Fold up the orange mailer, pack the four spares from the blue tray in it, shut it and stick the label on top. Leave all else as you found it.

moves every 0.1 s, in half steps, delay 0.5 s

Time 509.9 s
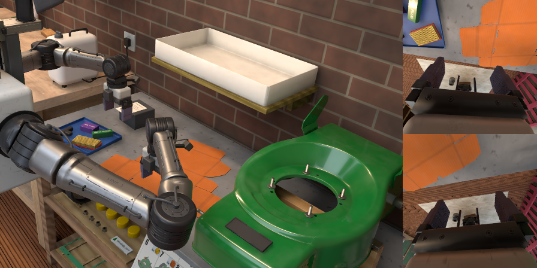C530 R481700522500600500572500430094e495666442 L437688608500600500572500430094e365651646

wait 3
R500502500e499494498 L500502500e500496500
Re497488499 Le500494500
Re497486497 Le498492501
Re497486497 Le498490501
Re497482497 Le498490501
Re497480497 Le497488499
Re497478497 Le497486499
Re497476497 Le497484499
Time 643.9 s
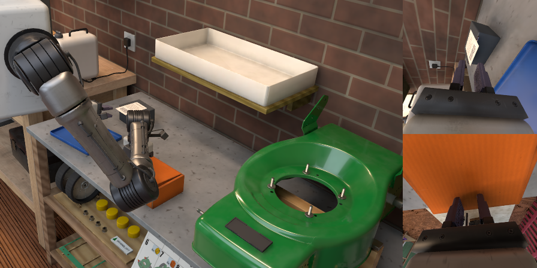C530 R461716564500600500574500432030e469676483 L420713660564523573494596474017e333653656

R480504490522500482500 L521488436449466500500
R479504488520500483500 L522488434449466500500
R480502490520500483500 L524490431451466499500
R478502490521500481500e481504468 L524496425451466499500e541538459
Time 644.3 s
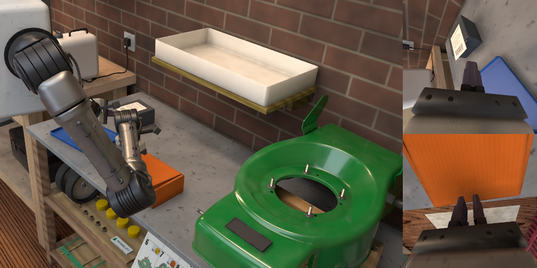C530 R457713562512598513574500432010e467677476 L425710647544552573506580440000e339658654

R479502488521500481500e481502468 L524506414449466500500
R479502488520500483500e477502468 L526514407449466500500
R479502486520500483500e475504468 L530520400449466500500
R479504488519500481500e475504470 L529524396450466502500
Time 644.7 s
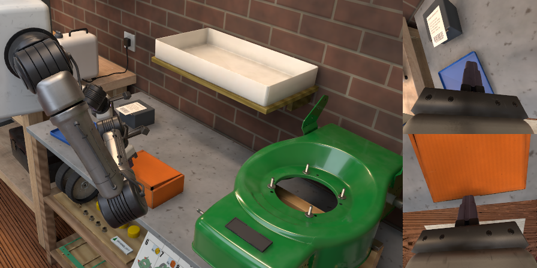C530 R453714560526593528574500432000e463678468 L430707633527578557525552418000e347666647

R485512494518500484500e478502478 L530524393451466499500
R492524502517500486500e481502487 L528526400453468498500
R503532510 L521536428466478500500
R509532516503500497500 L512544460481488500500
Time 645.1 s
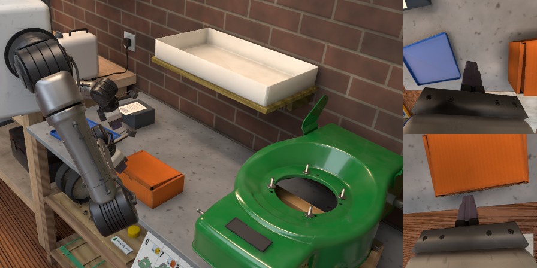C530 R448714557538583542574500432000e458679461 L435708614516594529548519414000e355675636

R514524517 L506544485
R510518511 L501538497497498499500
R509510510 L500522500
R513504513
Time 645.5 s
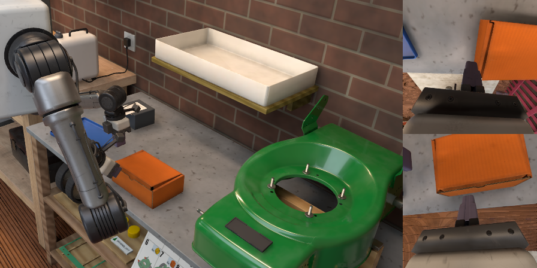C530 R445717556548571552574500432000e453679456 L442713591512599496569489428000e360684618

R513502513
R509498510
R504494505
R503488503
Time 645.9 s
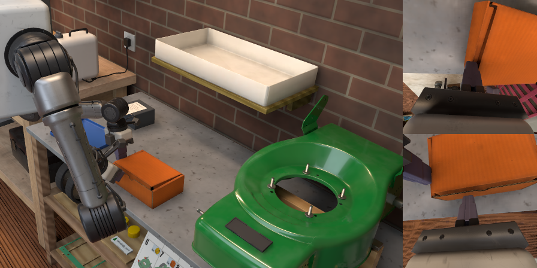C530 R447722559549569553573500432000e453680458 L443722586513598488573482434000e359687612

R503486503
R503488501
R502490499
R500492500
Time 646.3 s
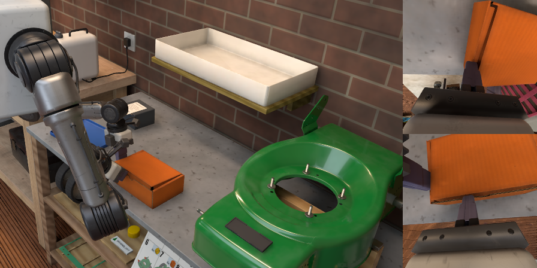C530 R450723561549569553574500432000e454680460 L444722586513598487573482434000e359687612

hold
hold
hold
R489508493495500504500e501500504 L498512501
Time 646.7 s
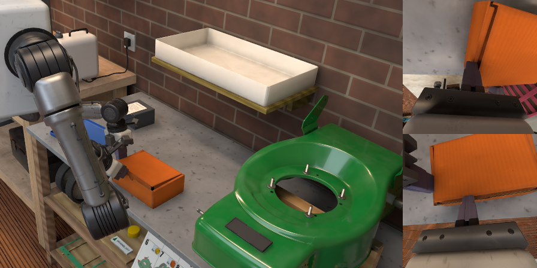C530 R450720562549569553574500432000e454680461 L444722586513598487573482434000e359687612

R480514490492502507500e497502503 L498516501
R485516494496502506500 L498518501
R496516501499500503500 L496522501
R506508506
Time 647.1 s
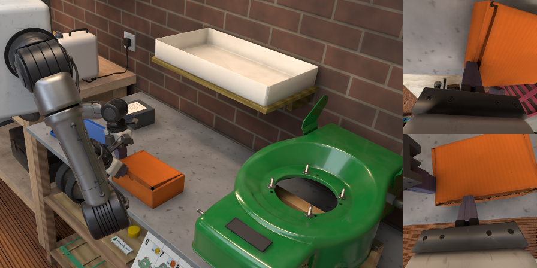C530 R450719562549569553574500432000e454680461 L444722586513598487573482434000e359687612

R511502509
R508500506
R506500504
hold
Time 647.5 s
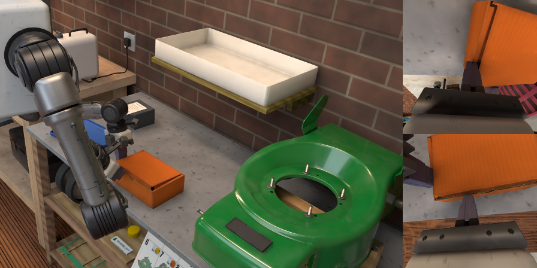C530 R447722561547573550573500432000e454680461 L444722586514598487573481434000e359686612

hold
hold
R503494503
R503488503
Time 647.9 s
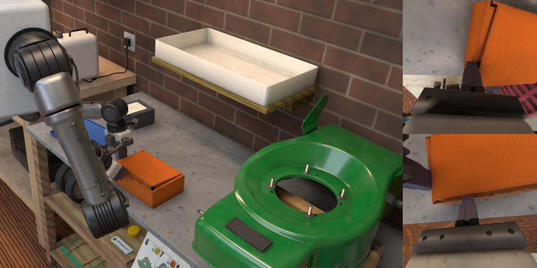C530 R449723562546573550573500432000e454681462 L444722586514598487573481434000e359687612

R506486504
R505488503
R502492499
R498496492500500500500 L496520501
R495498472499500503500 L496508501
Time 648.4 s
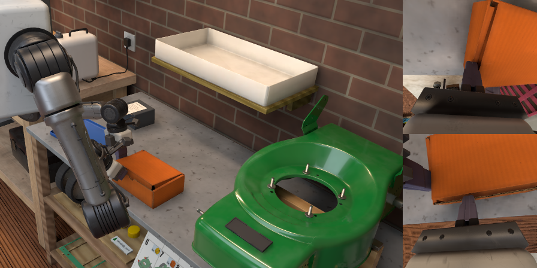C530 R449723563546573550573500432000e454681463 L444722586514598487573481434000e359687612

R500502449497498505500 L497494503503502501500
R530508431497494511500e541456434 L497488503508502493500
R563510423498492520500e567430421 L496488506516502484500
R580510417497490522500e570414418 L494496508522502476500
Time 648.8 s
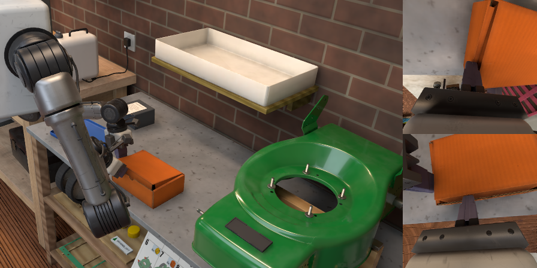C530 R449721563546573550573500432000e454681463 L444722586514598487573481434000e359687612

R582514416495490523500e564406426 L493504511522502472500
R587516438495490523500e562414450 L489506510524502471500
R598516466497490522500e559430481 L489506510524500471500
R600516509497492518500e555460520 L494512508521500474500
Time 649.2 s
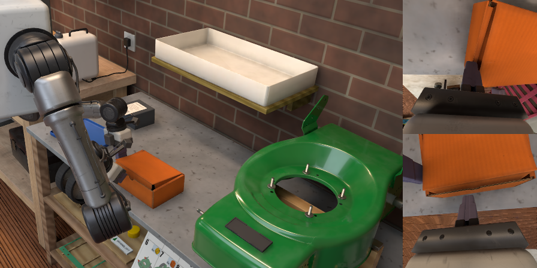C530 R453721551540577550575504434000e462672449 L443721586517598491571481432000e357687613

R588516545497496511500e551486553 L497520505517502480500
R552512555500498506500 L501524502509502489500
R516508543499498504500 L504524499503500497500
R501504521 L502518493
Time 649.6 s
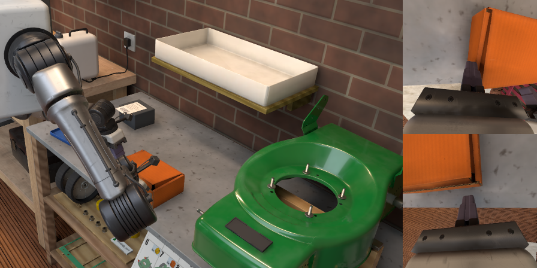C530 R469724536525583550578514439000e473657438 L441721588535594506567479429000e349686614

R499502509 L501510496
hold
R499502503
hold
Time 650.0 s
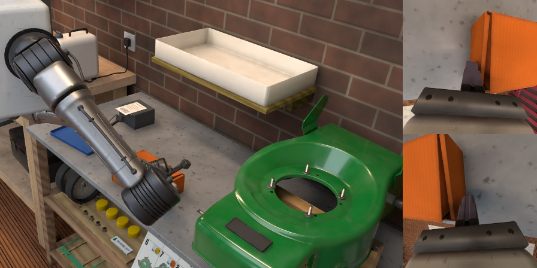C530 R487727543514585550578521442000e483652446 L441725589549586516563478425000e343686613

hold
R496500508500498500500 L505500496500498500500
R494500513 L510500491
R495500510 L511500490500498500500
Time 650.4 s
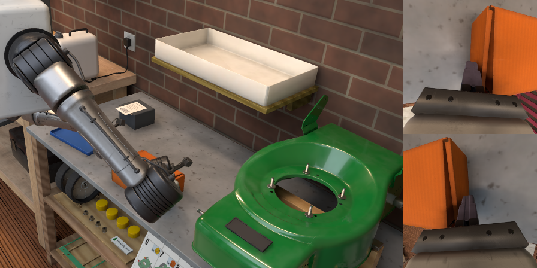C530 R487727546513586550579522442000e484653449 L441727589548586517563479426000e343687612

R494500506 L508502493
R494500506
hold
R494500506
